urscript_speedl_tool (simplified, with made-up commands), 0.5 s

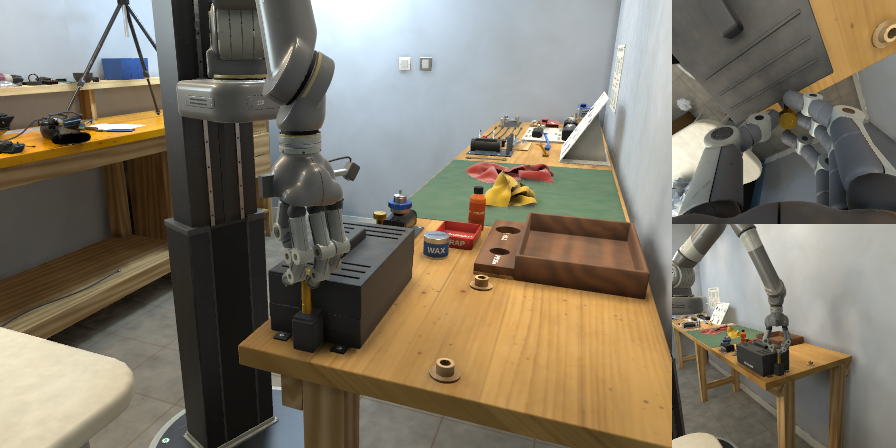R -49 309 750, 1 100 1, 56 0 -83, 19, tips 0 -17 174, 30 8 173, 0 25 178, -30 7 173. Base. Camera 440, 0 30 95, 100 0 0

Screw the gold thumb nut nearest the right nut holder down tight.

speedl(in_tool([0.000, 0.000, 0.000, -0.01, 0.01, 1.98]), a=5)
rq_move(248)
set_thumb([0.000, -0.013, 0.006])
set_index([0.000, 0.006, 0.002])
set_middle([0.000, 0.006, 0.002])
set_ring([0.000, 0.007, 0.002])
set_base([0.000, 0.000, 0.002])
